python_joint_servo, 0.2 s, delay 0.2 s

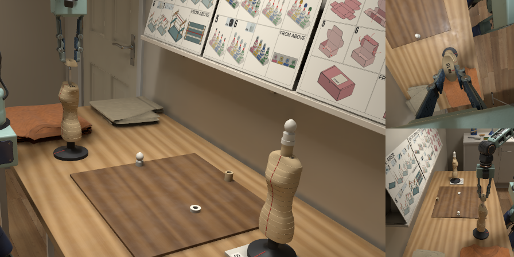R joints -65 4 -28 111 2 66 127, 336 240 334, 0 0 -100, -100 2 0, 32. Torso joints 394. Base. Camera -115 -1189 634, 51 79 -33, 85 -52 7
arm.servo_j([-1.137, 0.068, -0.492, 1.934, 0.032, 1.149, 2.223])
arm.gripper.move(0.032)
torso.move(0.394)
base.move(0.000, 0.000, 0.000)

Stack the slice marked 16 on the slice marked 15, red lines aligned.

arm.servo_j([-1.137, 0.074, -0.489, 1.937, 0.038, 1.138, 2.223])
arm.gripper.move(0.029)
